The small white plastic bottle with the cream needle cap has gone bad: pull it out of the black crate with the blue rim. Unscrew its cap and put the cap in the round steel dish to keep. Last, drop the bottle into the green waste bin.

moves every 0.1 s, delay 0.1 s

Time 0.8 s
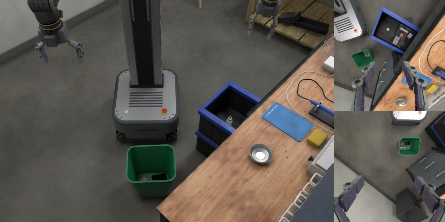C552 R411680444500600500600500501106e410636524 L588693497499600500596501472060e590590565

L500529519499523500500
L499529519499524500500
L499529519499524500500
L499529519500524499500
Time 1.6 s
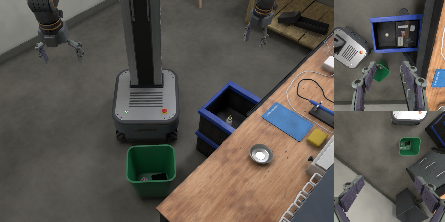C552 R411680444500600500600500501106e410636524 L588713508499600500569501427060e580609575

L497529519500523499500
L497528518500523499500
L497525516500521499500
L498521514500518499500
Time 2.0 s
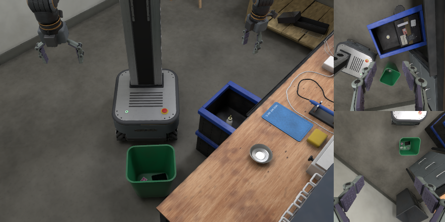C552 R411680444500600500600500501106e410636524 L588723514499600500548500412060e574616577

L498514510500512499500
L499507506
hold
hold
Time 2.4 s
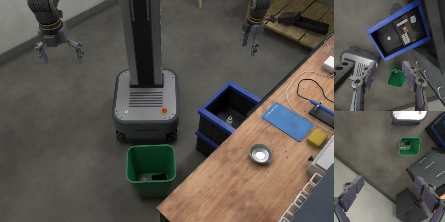C552 R411680444500600500600500501106e410636524 L587727517500600500535500406060e571620578

L499499501
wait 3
L499498502
L498497502
hold
hold
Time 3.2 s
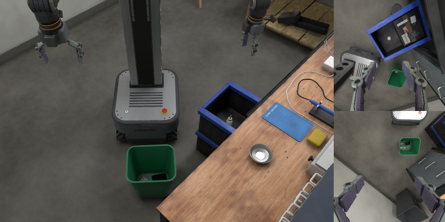C552 R411680443500600500600500501106e410636524 L587727517500600500535500406060e571620579

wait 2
R499500501 L500500501
R499503501e500503499 L500502501e500504499
R499506501e500507499 L499506501e500508499
R499511501e500512499 L499510501e500512499
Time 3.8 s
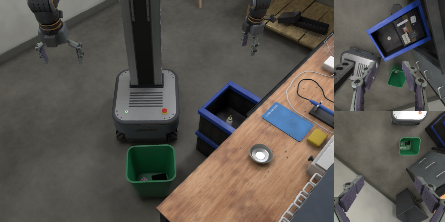C552 R411680443500600500600500501106e410636524 L587728517500600500535500406060e571620579

R499515501e500516499 L499515501e500516499
R499519501e500520499 L499519501e500520499
R499523501e500524499 L499523500e500525499
R499527501e500527500 L499526500e499528499
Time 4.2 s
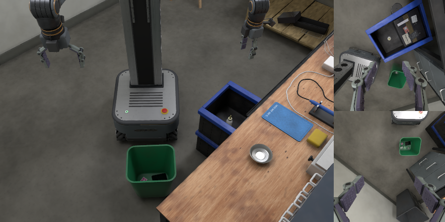C552 R411686443500600500600500501106e410641524 L587733517500600500535500406060e571625579

R499531501e500528500 L499530500e497532498
R499533501e500528500 L499533501e496533498
R499532501e500528500 L499532501e496533498
R499531501e500528500 L499530501e497531498
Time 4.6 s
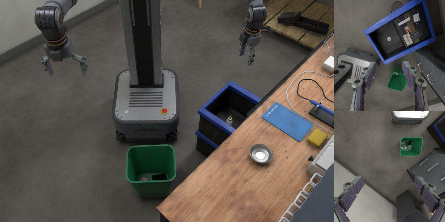C552 R411696443500600500600500501106e410650524 L587743517500600500535500406060e570634578

R499528501e500528500 L500527501e499529499
R499528502e500528500 L500527501e500528499
R499527501e500528500 L499527501e500528499
R499526501e500528499 L499526501e501528500
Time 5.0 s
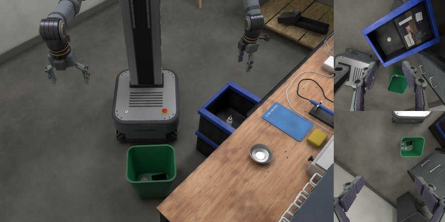C552 R411706444500600500600500501106e410659524 L587753517500600500535500406060e569644578

R499526501e500528499 L499526500e501528500
R499527501e500528499 L499527500e500529499
R499527501e500528499 L500527501e500528499
R499529501e500528500 L499528501e499529499
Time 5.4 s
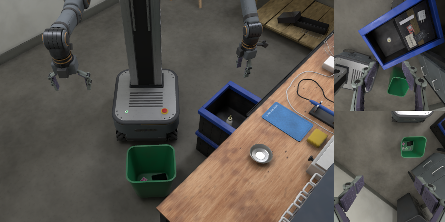C552 R411714444500600500600500501106e410668524 L587762517500600500535500406060e570653578

R499528501e500528499 L499527501e500528499
R499527501e500528499 L499526501e501528500
R499527501e500528499 L499527500e500529499
R499527501e500528499 L500527501e500528499
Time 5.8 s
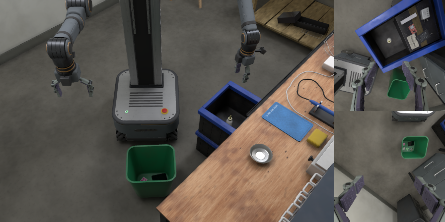C552 R411724444500600500600500501106e410678524 L587771517500600500535500406060e569662578

R500527501e500528499 L500527501e500528499
R500528501e500528500 L500527501e500529499
R500528501e500528499 L499527501e500528499
R499527501e500528499 L499526500e500528499
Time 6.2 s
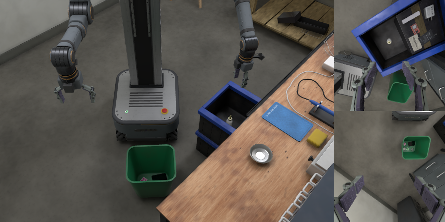C552 R411733444500600500600500501106e410687524 L587780517500600500535500406060e570671578

R499528501e500528499 L499527500e499529499
R499527501e500528499 L499527500e500528499
R499528501e500528499 L500528501e500529499
R499528501e500528499 L500528501e499529499
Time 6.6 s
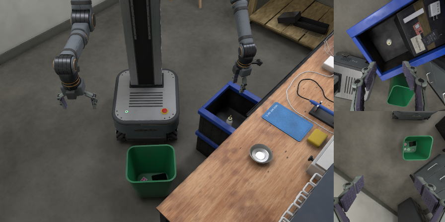C552 R411742444500600500600500501106e410696524 L587789517500600500535500406060e570681578

R499527501e500527499 L500527501e500528499
R499527501e500527499 L499527500e500528499
R499527501e500528499 L499526500e500528500
R499527501e500528499 L499526501e500528500
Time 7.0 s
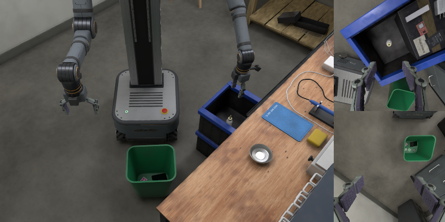C552 R411751444500600500600500501106e410705524 L587799517500600500535500406060e569690578

R499527501e500528499 L499526501e501527500
R500527500e500528499 L499527501e500528500
R500527500e500528499 L500527500e500529499
R500528500e500528499 L500528500e500529499
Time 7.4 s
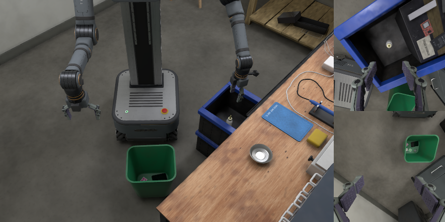C552 R411760444500600500600500501106e410714524 L587808517500600500535500406060e570699578

R499528501e500528500 L500527500e500529499
R499527501e500528500 L499527501e500528500
R499527501e500528500 L499526501e500528500
R499526501e500528499 L499526501e501527500
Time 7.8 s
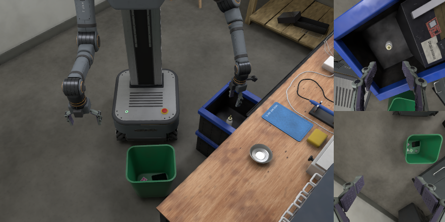C552 R411769444500600500600500501106e410723524 L587817517500600500535500406060e570708578

R499524501e500528499 L500523500e503525500
R500520501e500527499 L500520500e505522501
R500516500e500521499 L500516501e504517501
R500512500e500514499 L499512501e502513500
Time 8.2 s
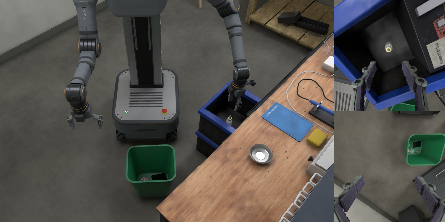C552 R411777444500600500600500501106e410732524 L587825517500600500535500406060e570716578

R499507500e500507499 L499507501
hold
R499501501
hold
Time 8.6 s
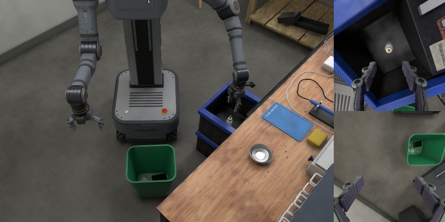C552 R411780444500600500600500501106e410736524 L587827517500600500535500406060e571720579

hold
L501514501
L501530501
L502548502
L501555502
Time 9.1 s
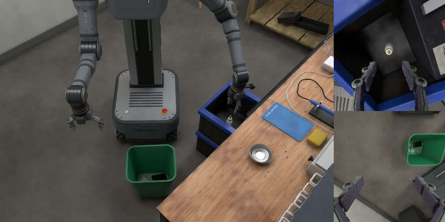C552 R411780444500600500600500501106e410736524 L588833517500600500535500406060e568723577

L500553502
L498546502
L499535501
L499525501
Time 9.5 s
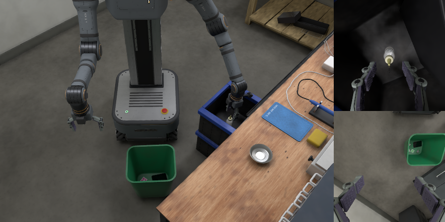C552 R411780444500600500600500501106e410736524 L588850518499600500535500406060e558733566

L500517500
L499512500
L500509500
L499507500
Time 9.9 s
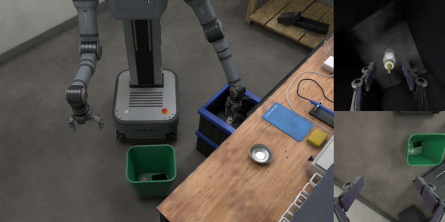C552 R411780444500600500600500501106e410736524 L588856518500600500535500406060e554736557

L499505501500500500500
hold
hold
hold
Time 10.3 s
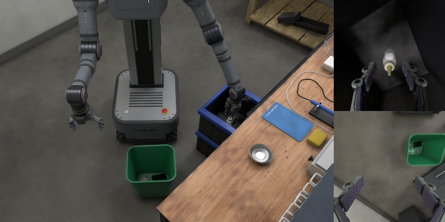C552 R411780444500600500600500501106e410736524 L588858518500600500535500406060e553736553

hold
R500499501500500500466 L500498500500500500460
L500498500500500500460
L500498500500500500460
L500499501
R499500500 L500499501500500500460
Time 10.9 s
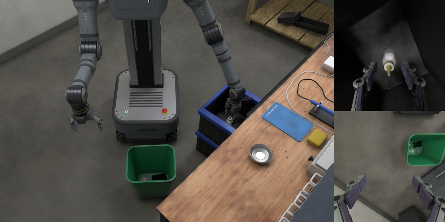C552 R411780444500600500600500501093e410736524 L588858518500600500535500406052e553736553

L500499500500500500460
hold
hold
L499499501
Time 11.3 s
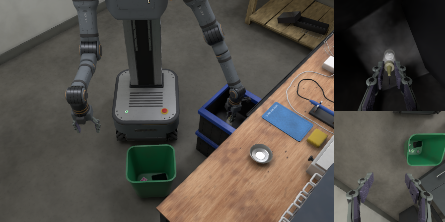C552 R411780444500600500600500501072e410736524 L588858518500600500535500406022e553736552

hold
L499497501500501500500
L499494501500503500500
L500490501501505500500
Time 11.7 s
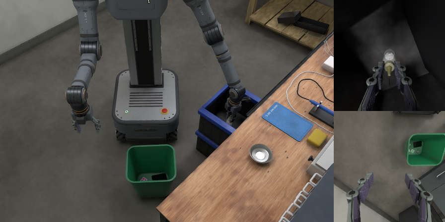C552 R411780444500600500600500501072e410736524 L588858518500600500535500406022e553736552

L500486500503508501500
L500480500504511502500
L499472499506515502500
R505498499501502497500 L499462498506519501500
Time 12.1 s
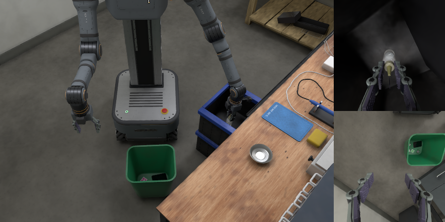C552 R411780444500600500600500501072e410736524 L588854518499600503528503404022e555735557

R515495497503506493500 L497452494507522501500
R527493494505510488500 L496444489506524500500
R535491492507513485500 L493438483506525500500
R540489491509515483500 L490435478505525500500
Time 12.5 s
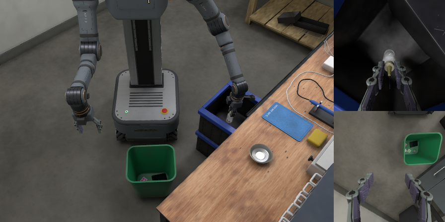C552 R415779443506600503600495496072e410735521 L587840516500600510506510401022e560732567

R542487491509515482500 L486434473504525500500
R542486491510516482500 L482435469503524500500
R542485491510515482500 L479436466502524500500
R542484492511515482500 L475439464500523500500
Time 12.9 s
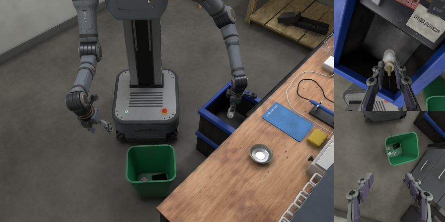C552 R428776439525596510595478478072e412730514 L583820508504599514478515403022e567725571

R542482492511515481500 L472442462499523501500
R542482493511515481500 L467446460497522501500
R541481493511516482500 L463449458495522502500
R540482493512515482500 L459453456494521503500
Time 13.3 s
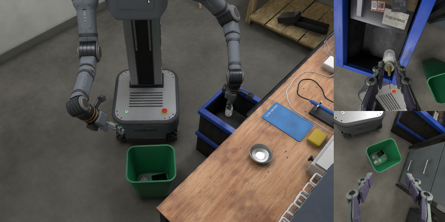C552 R442771437546587516584464459072e413726509 L575801496508599512454514412022e570723568

R540481493512515482500 L457455455492521504500
R539482494512515482500 L455458454491520504500
R539482494513515482500 L453460454490519504500
R539483494513515483500 L452462455490519505500
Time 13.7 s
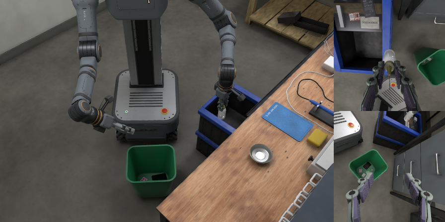C552 R455765434564574518567456441072e414722505 L562787482506600503435506424022e566728561

R539484494513514483500 L451463456490519505500
R538485494513514483500 L450463456490519505500
R536488495513514483500 L449464457490518505500
R534491496513515483500 L448464458490518505500
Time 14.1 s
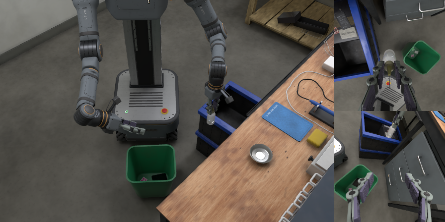C552 R468760432580558516548455425072e416720504 L546775467500600491420495440022e554735551

R533494496513515483500 L447464458490518505500
R533497498514515483500 L447464458490518506500
R532500499514514483500 L446465459490518506500
R534503500513513485500 L446465460489518505500
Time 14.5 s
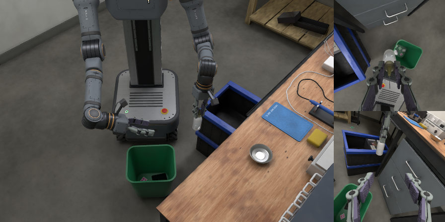C552 R479758430591540510527461412072e419721505 L530764453492598482410485458022e538739539

R538506500510511488500 L446465461489517505500
R539507501507508492500 L450467464490516504500
R536507502 L457471470491514503500
R529505502 L468479479493510502500
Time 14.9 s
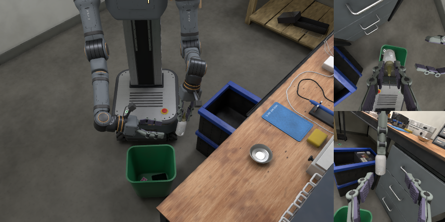C552 R491760430597525502510470405072e423721506 L513753440482595473405476479022e523737527

R522504502
R514502502 L492494496
L498497500
hold
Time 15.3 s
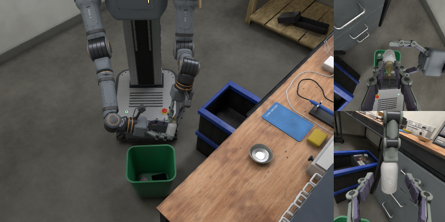C552 R499762430597524501508471405072e427717503 L505748434478593470404474489022e516735523

hold
hold
hold
hold
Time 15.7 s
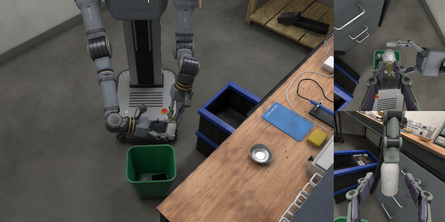C552 R500762430597524501508471405072e427716502 L504748434478593470404473489022e516735523

R499498502
R499497503 L500500501
hold
R499497503
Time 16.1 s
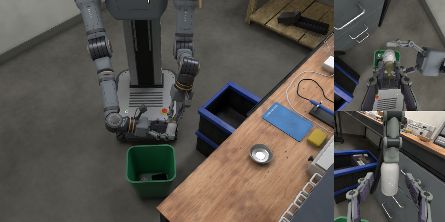C552 R500762430597524501508471405072e427716503 L505748434478593470404473488022e516735523

L500499501
hold
hold
R499498501500500500460
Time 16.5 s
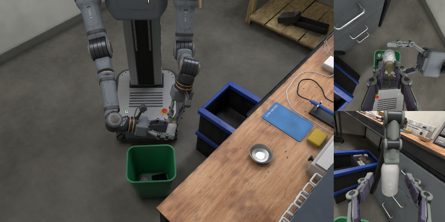C552 R500762430597524501508471405072e427718504 L505748434478593470404473488022e516735523

R499498501500500500460
R499498501500500500460
R499498502500500500460
R500498502500500500468
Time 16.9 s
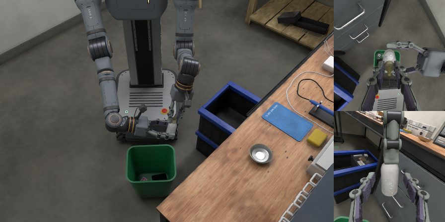C552 R500762430597524501508471405060e427717503 L505748434478593470404473488022e516735523

hold
hold
hold
R500499502500500500493 L500498501502493503500
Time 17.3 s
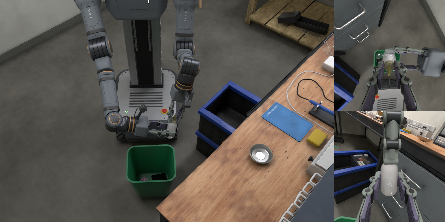C552 R500762430597524501508471405034e427717503 L505748434478593470404474488022e516735523

L499498501506473509500
L499498500511452516500
R499498502499501499504 L500499500514437521500
L500499500516432522500
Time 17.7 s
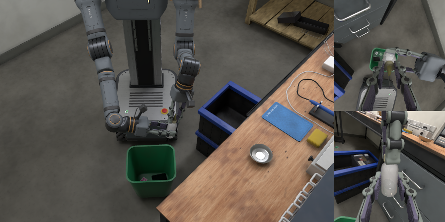C552 R500762430597524502509471405034e427716503 L505748435478593470411468467022e516735522

R499499502 L500499501516430522500
R499498502500500500500 L500498501516430522500
L500499501516431522500
L500499500516431522500
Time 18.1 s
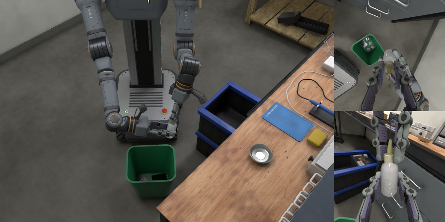C552 R500762430597524500508471405034e427717504 L505748435478593470469464412022e516735523

R499499502500500500500 L500499500516431522500
L500498500516430522500
L500498501516430522500
L500498501516431522500
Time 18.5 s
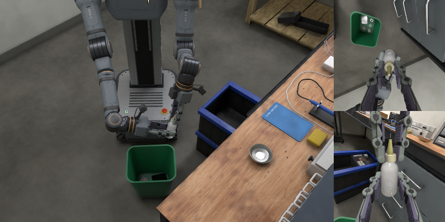C552 R500762430597524501508471405034e427717503 L505748435478593470547483414022e516735523

L500499501516431522500
L500499500516431522500
L500499500516431522500
L500498500516431522500
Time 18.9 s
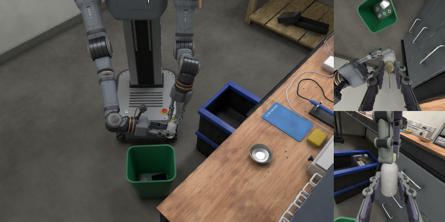C552 R500762430597524501508471405034e427717503 L505748435478593470595513471022e516735523

L500498501516431522500
L500498501516430522500
L500498501517430522500
L500498501517431522500
